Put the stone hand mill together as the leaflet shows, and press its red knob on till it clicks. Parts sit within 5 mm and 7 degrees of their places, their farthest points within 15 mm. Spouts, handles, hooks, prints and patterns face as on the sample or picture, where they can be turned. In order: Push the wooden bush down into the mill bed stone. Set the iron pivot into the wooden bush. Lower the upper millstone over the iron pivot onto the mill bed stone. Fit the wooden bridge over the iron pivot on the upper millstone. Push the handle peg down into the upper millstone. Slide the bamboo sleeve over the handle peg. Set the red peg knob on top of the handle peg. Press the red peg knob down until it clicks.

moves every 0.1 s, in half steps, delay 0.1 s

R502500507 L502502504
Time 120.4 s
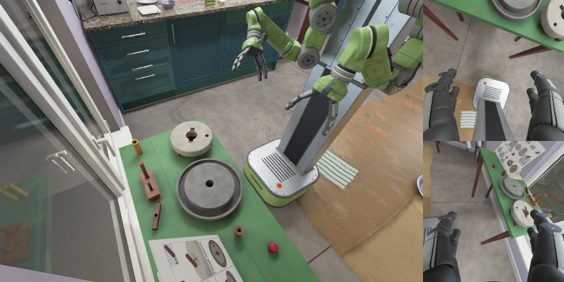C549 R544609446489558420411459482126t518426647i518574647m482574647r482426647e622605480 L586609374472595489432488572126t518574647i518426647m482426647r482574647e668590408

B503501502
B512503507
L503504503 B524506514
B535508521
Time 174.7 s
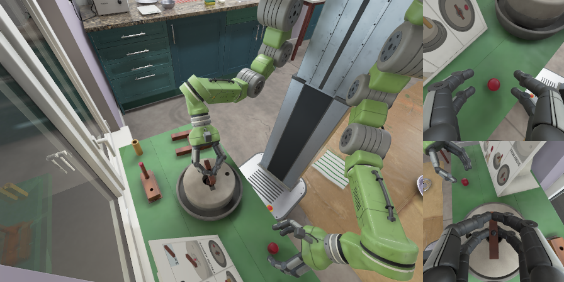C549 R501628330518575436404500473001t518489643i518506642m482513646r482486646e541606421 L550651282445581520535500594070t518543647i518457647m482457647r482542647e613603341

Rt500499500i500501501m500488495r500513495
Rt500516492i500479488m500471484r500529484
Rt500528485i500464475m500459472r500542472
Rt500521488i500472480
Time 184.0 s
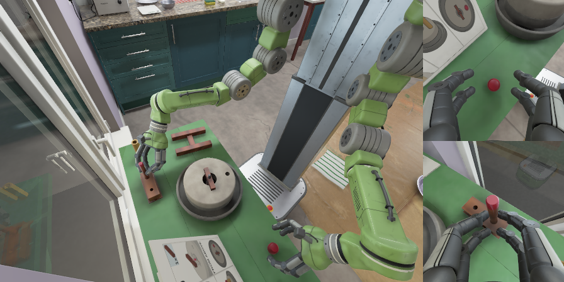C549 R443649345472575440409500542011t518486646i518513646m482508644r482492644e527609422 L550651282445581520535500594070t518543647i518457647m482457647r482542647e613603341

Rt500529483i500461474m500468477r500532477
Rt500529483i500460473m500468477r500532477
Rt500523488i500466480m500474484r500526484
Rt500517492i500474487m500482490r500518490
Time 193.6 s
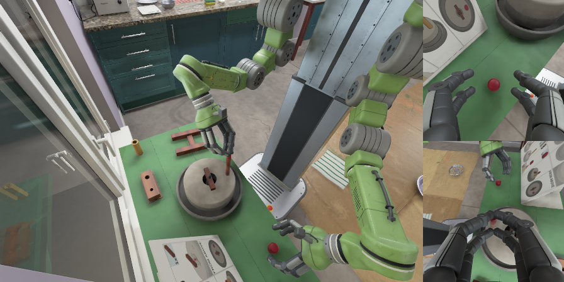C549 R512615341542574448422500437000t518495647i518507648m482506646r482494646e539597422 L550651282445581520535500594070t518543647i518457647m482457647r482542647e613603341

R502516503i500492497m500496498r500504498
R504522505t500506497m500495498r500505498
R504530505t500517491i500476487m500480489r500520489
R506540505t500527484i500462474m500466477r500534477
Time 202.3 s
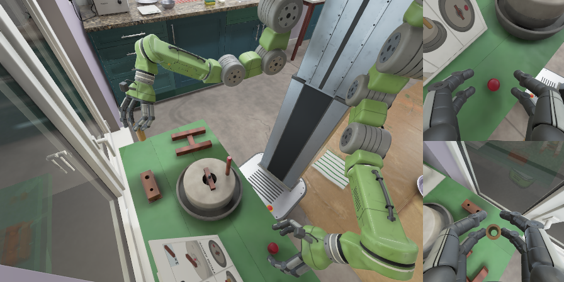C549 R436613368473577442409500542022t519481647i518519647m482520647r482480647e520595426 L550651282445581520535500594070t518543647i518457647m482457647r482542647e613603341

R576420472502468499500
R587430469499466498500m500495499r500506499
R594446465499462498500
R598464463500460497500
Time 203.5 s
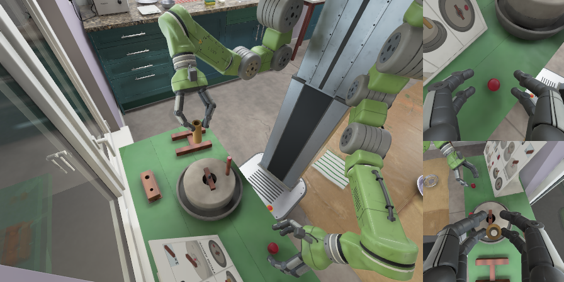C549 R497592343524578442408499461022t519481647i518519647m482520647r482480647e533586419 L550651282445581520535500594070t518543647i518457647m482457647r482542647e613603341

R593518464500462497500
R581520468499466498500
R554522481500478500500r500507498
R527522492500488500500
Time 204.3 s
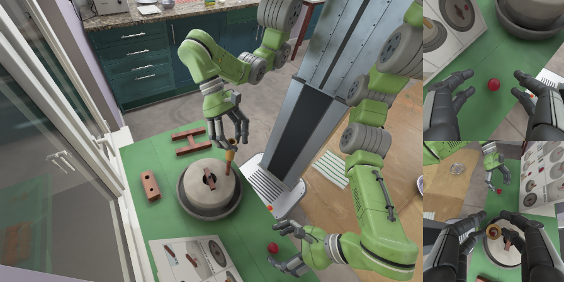C549 R517599335540578451423500436022t519481647i518519647m482520647r482480647e537588416 L550651282445581520535500594070t518543647i518457647m482457647r482542647e613603341

hold
hold
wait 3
R501500504r500508498
hold
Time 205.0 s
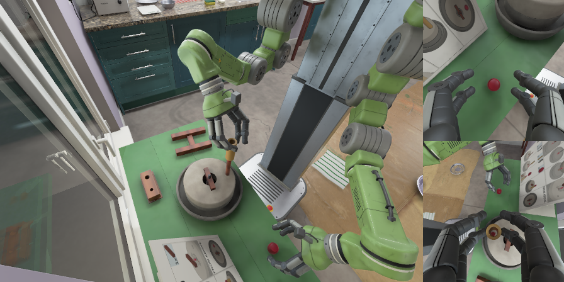C549 R517599335540578451423500436022t519481647i518519647m482520647r482480647e537588416 L550651282445581520535500594070t518543647i518457647m482457647r482542647e613603341

R500498503m500492497
R500498503r500508497
hold
hold
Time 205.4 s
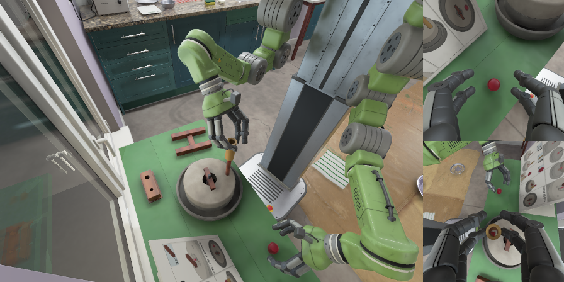C549 R517599336540578451423500436022t519481647i518519647m482519647r482480647e537588416 L550651282445581520535500594070t518543647i518457647m482457647r482542647e613603341

hold
R501500504499500498500
R500502507498500497500m500491498
R500504510496500498500e498516504 Le499498498
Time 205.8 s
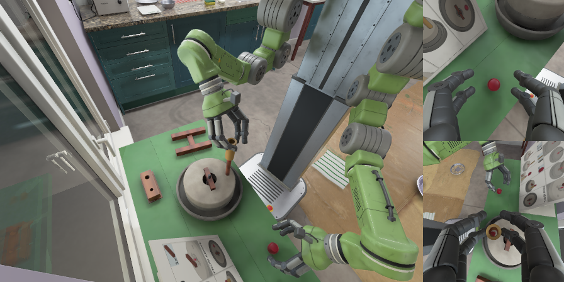C549 R517599336541577451423500436022t519481647i518519647m482519646r482480647e537588417 L550651282445581520535500594070t518543647i518457647m482457647r482542647e613603341

R500506510496500498500e498520504 Le499496498
R500512507
R500516503m500491497
R501526502r500509498
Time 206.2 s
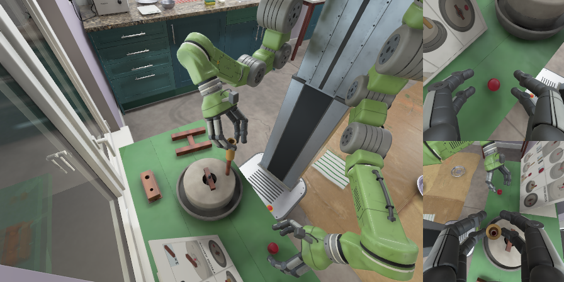C549 R517601337542575449423500436022t519481647i518519647m482519647r482480647e537591417 L550651282445581520535500594070t518543647i518457647m482457647r482542647e613602341

R501534502
R503546500
R502552499503500500500r500509497
R503558498
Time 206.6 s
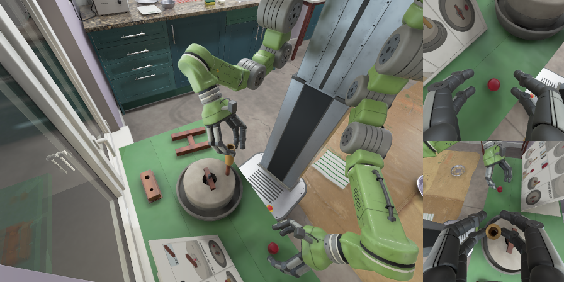C549 R517610337542576450423500436022t519481647i518519647m482519647r482480647e539597418 L550651282445581520535500594070t518543647i518457647m482457647r482542647e613602341

R503558498502500503500
R504552499
R504540499501500502500r500510497
R503528500
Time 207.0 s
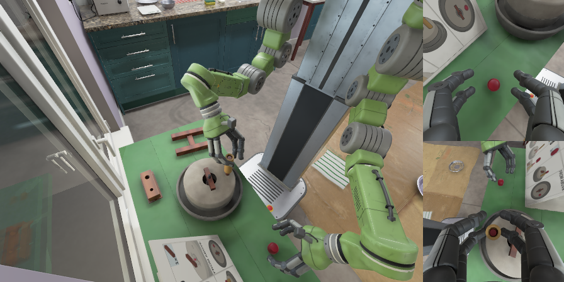C549 R518621336541577451423501436022t519481647i518519647m482519647r482480647e540602419 L550651282445581520535500594070t518543647i518457647m482457647r482542647e613602341

R503516500
R501508502
hold
hold
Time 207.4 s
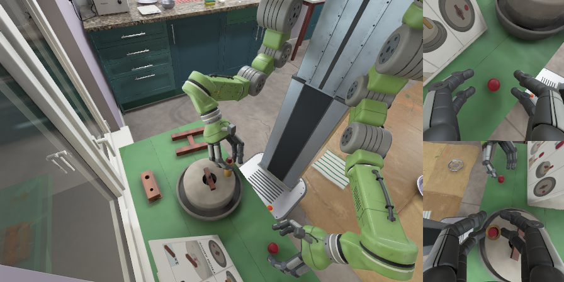C549 R518624336541577452423501436022t519481647i518519647m482519647r482480647e541603420 L550651282445581520535500594070t518543647i518457647m482457647r482542647e613602341

R501498502t500497500i500503500m500495497r500507497 L497506502t500497500i500503500m500503500r500497500
R501496502t500492500i500508500m500501498r500501497 L494514505t500492500i500508500m500508500r500492500
Rt500487500i500514500m500509498r500493498 L489526509t500488500i500512500m500512500r500488500
R501496502t500489500i500512500m500511499r500490499 L486534508t500488500i500512500m500512500r500488500
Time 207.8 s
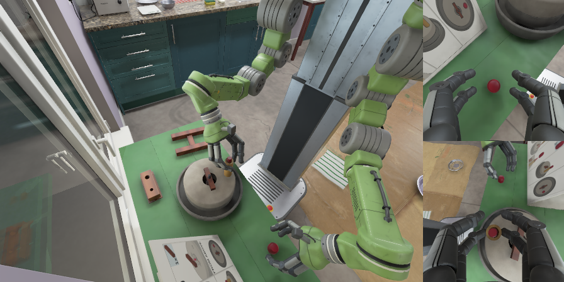C549 R518624336541577452423501436032t519475647i518524647m482521645r482480645e541603420 L549653282445581520535500594060t518538647i518462647m482462647r482538647e613603341

Rm500512500r500489500 L490530507t500488500i500512500m500512500r500488500
Rm500508502r500491502 L496520505500500503500
R500496503 L500510503t500491498i500513497m500513497r500487497
R498490504 Lt500498500i500502500m500502500r500498500
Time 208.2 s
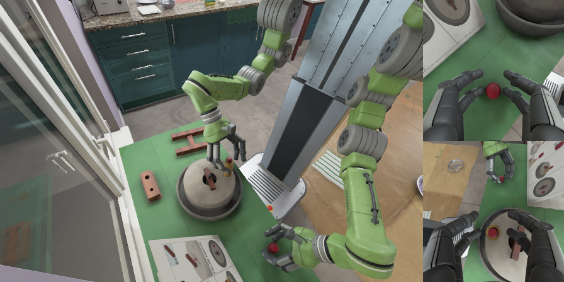C549 R518624336541577452423501436051t519467647i518534647m482534646r482467646e541603420 L547659284444581520535500594030t518523646i518477646m482477646r482523646e613605342

R499486506 Lt500497499i500504499m500504499r500495499
R498484507 Lt500487496i500518494m500520493r500480493
R498484507 Lt500476489i500532484m500534483r500466483
R496484505 Li500528485m500534482r500466482
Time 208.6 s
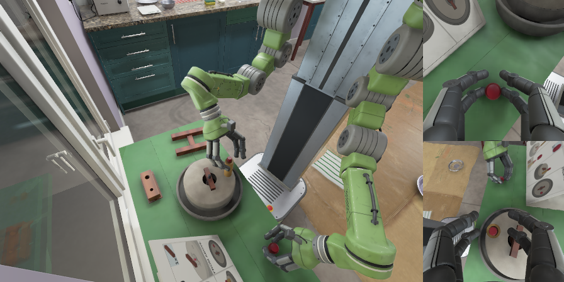C549 R517621337541577451423501436051t519467647i518534647m482534647r482466647e540602420 L547659283444581520535500594008t518513644i518489643m482479646r482520646e613605342

R496486505 Lt500512505i500484507m500500501r500501501
R498488507 Lm500499502
hold
hold
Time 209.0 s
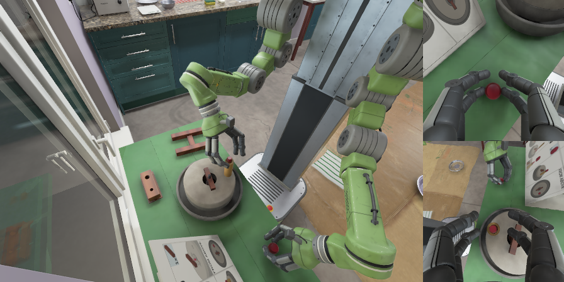C549 R516619337541577452423501436051t519467647i518534647m482534647r482466647e540600420 L547659283444581520535500594021t518519646i518482646m482478647r482522647e613605342

R501498502 Lm500502500r500499500
hold
Rt500497500i500503500m500502500r500497500 Lr500498500
R495492504500502500500t500491500i500508500m500508500r500492500 Lm500503499
R486486511500504500500t500487500i500513500m500513500r500487500 L501496502r500497500
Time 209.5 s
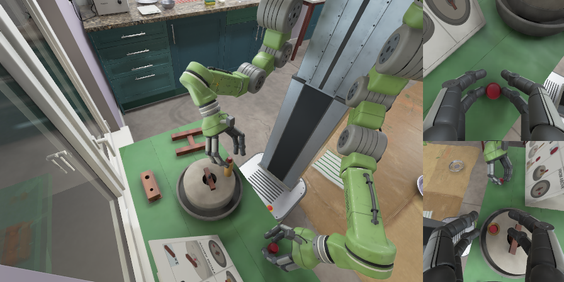C549 R516618337541577452423501436054t519465647i518535647m482535647r482465647e540600420 L547659283444581520535500594024t518520647i518480647m482478647r482522647e613605342

R464488525500510500500t500484500i500517500m500517500r500483500 L501488502
R442494539500516500500t500483500i500518500m500518500r500482500 L498474504
R423494551500520500500t500483500i500518500m500518500r500482500 L489456521499506498500m500503499r500496499
R415496557498522501500t500483500i500518500m500518500r500482500 L479444541499512498500
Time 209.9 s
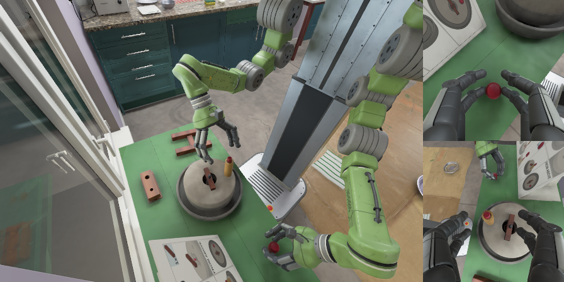C549 R505616344536577447416501445100t519442647i518558647m482558647r482442647e537598422 L546654285445581521536500593024t518520647i518480647m482479647r482522648e613603342

R412496560498522501500t500486500i500516499m500516499r500484499e478500517 L471436558500518500500r500496498
R414498559500522500500e474500515 L467432568500522500500e491480515
R419498552500522500500t500494500e473500514 L462430572500524500500m500504499r500496498e489490511
R430502544498520501500t500498500m500501500e476504511 L460432573500524500500
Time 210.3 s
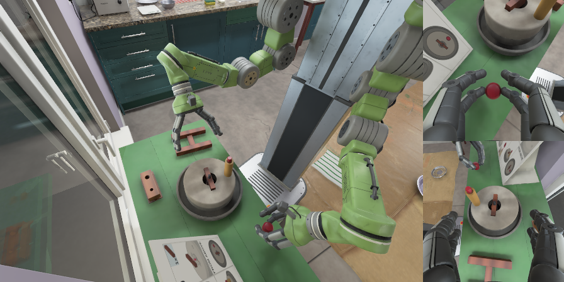C549 R488616355528577442410501457126t519428647i518573646m482574646r482427646e534597425 L540642296448581527547501588024t518520647i518480647m482478647r482521647e612600345

R457508523498514501500 L460432573500524500500r500496499
R484510505 L462430575500524500500
R499508498501502502500 L463432574502524499500m500505499r500495499
R502502499 L463430574502524499500
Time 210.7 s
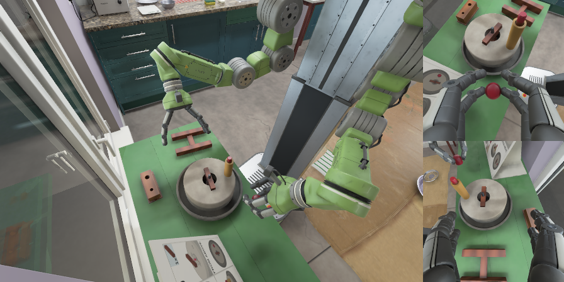C549 R480618359523576439406501465126t519426647i518574646m482574646r482426646e530599427 L532627312454582534561502579024t518520647i518480647m482478647r482521647e610595348

L462432572500524500500
L461434570500522500500
L463448566500520500500m500505498
L468464560501516502500
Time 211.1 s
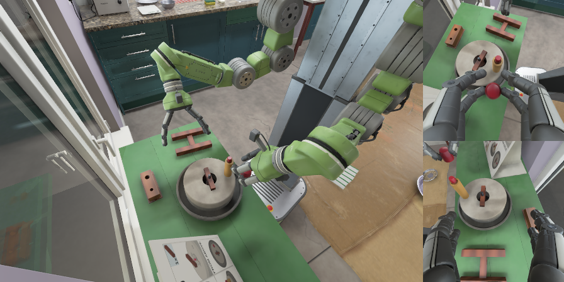C549 R480618359523577440406500465126t519426647i518574646m482574646r482426646e530599426 L524614327461583541573501568024t518520647i518480647m482478647r482521647e604591348

L476486544m500506498
L485502524r500494499
L493506510
hold
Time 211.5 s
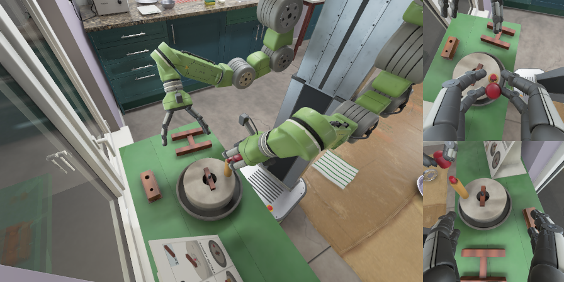C549 R480618359523576440406500465126t519426647i518574646m482574646r482426646e531599426 L519612335463582543577501564024t518520647i518480647m482479646r482521647e601590349

L501502502500500500500
L503500500r500494498
hold
hold
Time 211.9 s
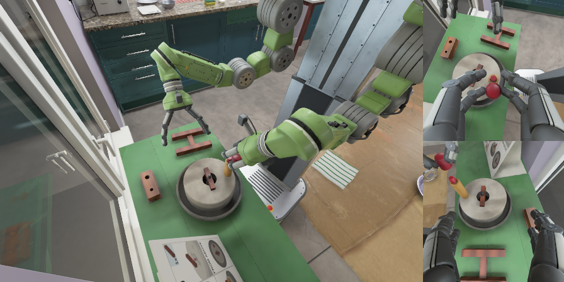C549 R480618359523576440406500465126t519426647i518574646m482574646r482426646e531599426 L519612335463582543577501564024t518520647i518480647m482479646r482521647e600591349

Lm500506499r500494498
hold
Lm500507499r500493498
Lm500507498
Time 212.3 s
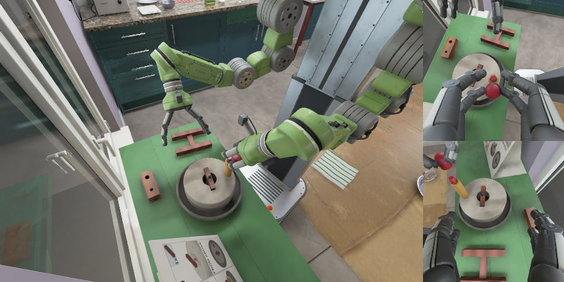C549 R480618359523576440406500465126t519426647i518574646m482574646r482426646e531599426 L519612335463582543577501564024t518520647i518480647m482478647r482521647e600591349

R503498500
L503500500
Lm500507498
R502498499
L503498500m500508498
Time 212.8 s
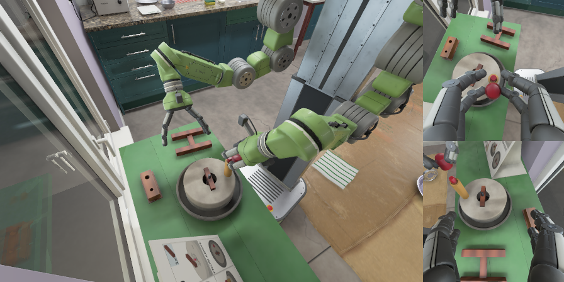C549 R480618359523576440406500465126t519426647i518574646m482574646r482426646e530599426 L519612335463582543577501564024t518520647i518480647m482479647r482521647e601591349

hold
L499500506
L494500512
Re499498498 L489500519m500508497e490514500
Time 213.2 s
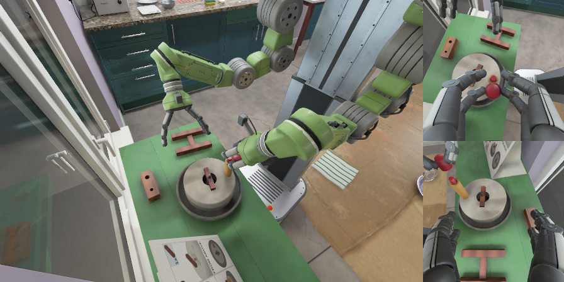C549 R480618358523577440406500465126t519426647i518574646m482574646r482426646e530599426 L518612336463582543577501564024t518520647i518480647m482479647r482521647e600591349

L484500525500500503500
L485504524
L489506516
L496510508
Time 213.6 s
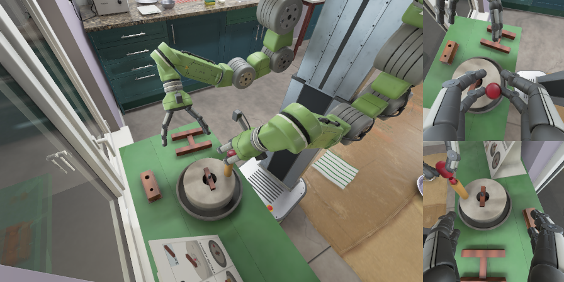C549 R480618358523576440406500465126t519426647i518574646m482574646r482426646e530599426 L515613340462582543577502564024t518520647i518480647m482479646r482521647e599594350

L500512503
L503514500m500508498r500492498
L503516500
L503516500
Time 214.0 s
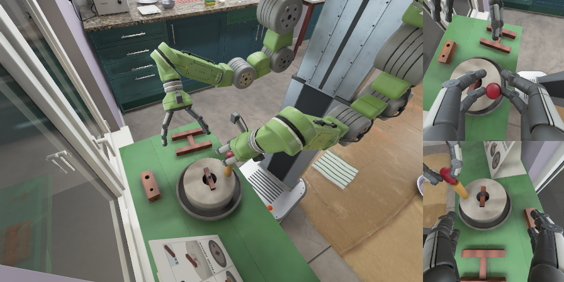C549 R480618358523576440406500465126t519426647i518574646m482574646r482426646e530599426 L515616341462582543577502564024t518520647i518480647m482479646r482521647e599595350

L503516500
L503510500
hold
L503504500
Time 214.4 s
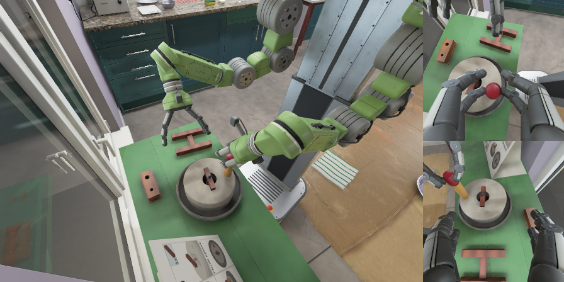C549 R480618358523576440406500465126t519426647i518574646m482574646r482426646e530599426 L515618341462582543577502564024t518520647i518480647m482479646r482521647e600597350

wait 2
L503500500t500506500i500494500m500503498r500498498
L503498500t500509500i500492500m500498499r500502498
Lt500507500i500493500m500497499r500504499
Lm500497499r500504499
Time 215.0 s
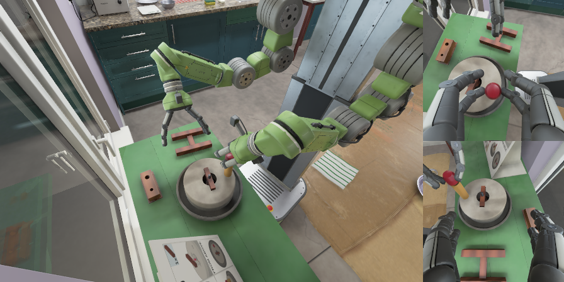C549 R480618358523576440406500465126t519426647i518574646m482574646r482426646e530599426 L514618341462582543577502564039t518528647i518473647m482477646r482523645e600597350

Lm500496500r500505501
Lm500495501r500504501
Lr500503501
L501492502r500502501
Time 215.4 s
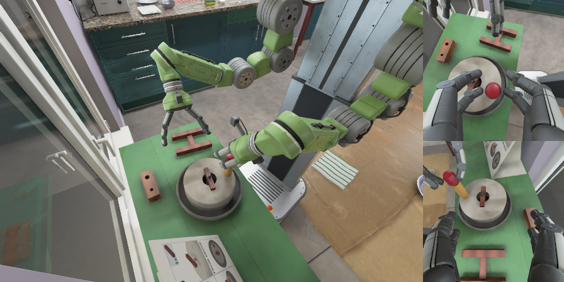C549 R480618358523576440406500465126t519426647i518574646m482574646r482426646e530599426 L515618341462582543577502564041t518529647i518472647m482473646r482527646e600597350

L501484502
L501474502503498500500
L501468502504496499500
L503470500
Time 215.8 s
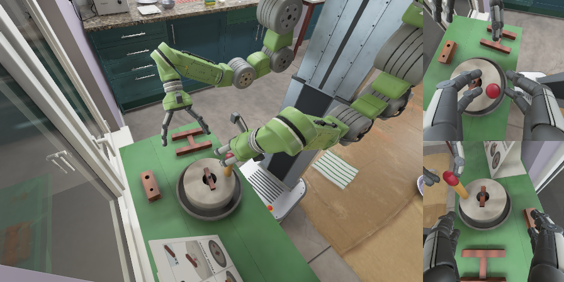C549 R480618358523576440406500465126t519426647i518574646m482574646r482426646e530599426 L514614341461581544576501565041t518529647i518472647m482472646r482529647e599595350

L503478500502498499500
hold
L500496500
Le490526493
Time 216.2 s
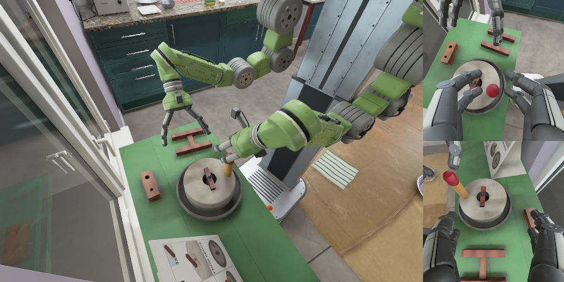C549 R480618358523576440406500465126t519426647i518574646m482574646r482426646e530599426 L514611341462581544575500566041t518529647i518472647m482472646r482529647e599592350

hold
hold
hold
L504502502501498502500t500495500i500505500m500504500r500495500
L504504502
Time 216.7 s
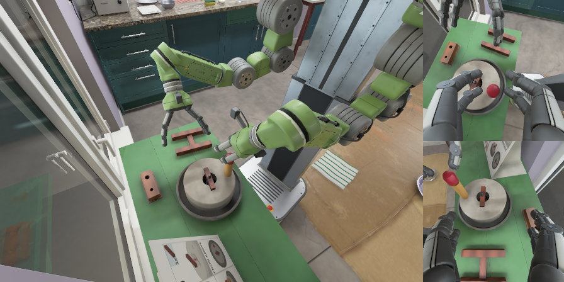C549 R480618358523576440406500465126t519426647i518574646m482574646r482426646e530599426 L514611341462581544575500566041t518529647i518472647m482472646r482529647e598594349

L503504500t500495500i500505500m500504500r500495500
Lt500495500i500505500m500504500r500495500
Lt500495500i500505500m500504500r500495500
Lt500495500i500505500m500504500r500495500
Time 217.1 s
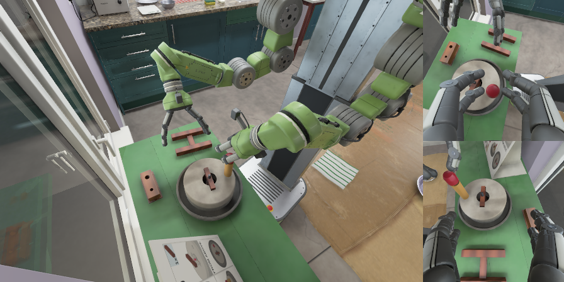C549 R480618358523576440406500465126t519426647i518574646m482574646r482426646e530599426 L514611341461581544575500566029t518522647i518477647m482476646r482523647e598594349

Lt500495500i500505500m500504500r500495500
Lt500495500i500505500m500504500r500495500
Lt500495500i500505500m500504500r500495500
Lt500495500i500506500m500504500r500495500
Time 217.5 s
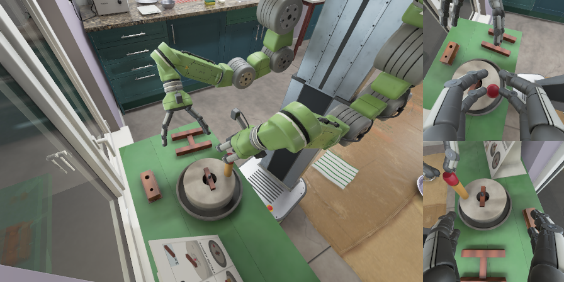C549 R480618358523576440406500465126t519426647i518574646m482574646r482426646e530599426 L514611341461581544575500566015t518515647i518484647m482482646r482516647e598594349

Lt500495500i500506500m500504500r500495500
L501500502t500495500i500506500m500504500r500495500
L501504502t500495500i500506500m500504500r500494500
L503512500t500495500i500506500m500504500r500494500
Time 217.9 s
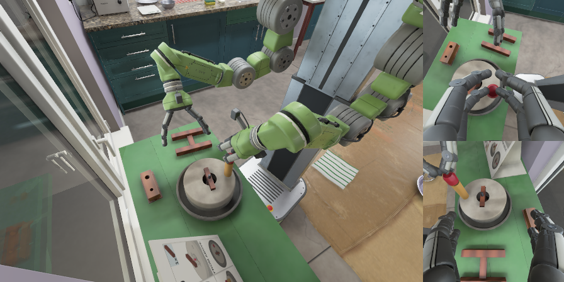C549 R480618358523576440406500465126t519426647i518574646m482574646r482426646e530599426 L514612341461581544575500566001t518508647i518491647m482486646r482511647e598595349

L503520498m500504500r500494500
R503500500 L501532494m500505500
L500542493
L501548494
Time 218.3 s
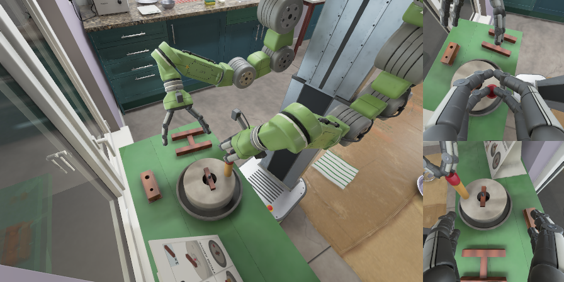C549 R480618359523576440406500465126t519426647i518574646m482574646r482426646e531599426 L514612341459580544575502566000t518506647i518493648m482487647r482507647e598595349

L503548498m500507499
L503546498
L502540499
L500532497
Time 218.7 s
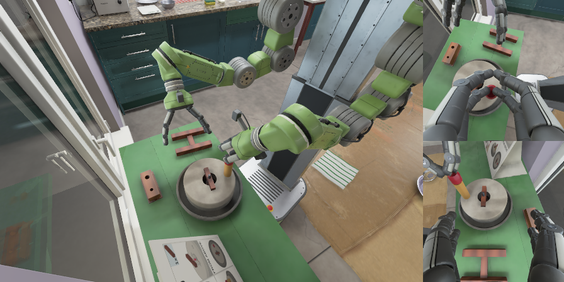C549 R480618359523576440406500465126t519426647i518574646m482574646r482426646e531599426 L514612340459580543575503566000t518506647i518493648m482486647r482506646e598596349

L500526497
L502520499r500500501
L503518500m500507499
Lm500507499
